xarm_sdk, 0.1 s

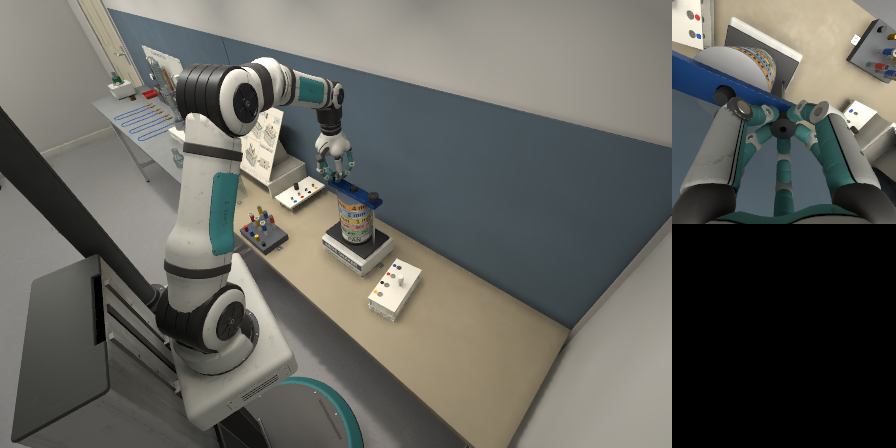R 537 342 1108, 0 0 -100, 28 96 0, 26, tips 0 -24 145, 20 -8 146, 13 15 146, -12 15 146, -20 -7 146. Base. Camera 139 -397 1696, 33 64 -69, 85 -53 -9
arm.set_servo_cartesian([537.3, 342.2, 1108.4, -179.8, -0.2, 164.0])
arm.set_gripper_position(138)
arm.move_thumb(0.0, -23.9, 145.4)
arm.move_index(20.0, -7.8, 146.3)
arm.move_middle(12.5, 14.7, 146.0)
arm.move_ring(-11.6, 15.3, 145.8)
arm.move_little(-19.7, -7.3, 146.2)
base.move(0.0, 0.0, 0.0)

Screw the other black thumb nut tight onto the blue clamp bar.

arm.set_servo_cartesian([539.4, 341.0, 1108.2, -179.9, -0.1, 136.5])
arm.set_gripper_position(59)
arm.move_thumb(0.0, -17.6, 142.4)
arm.move_index(0.9, -1.1, 135.3)
arm.move_middle(-0.1, 1.0, 135.3)
arm.move_ring(-0.8, 1.7, 136.2)
arm.move_little(-0.7, -2.3, 135.2)
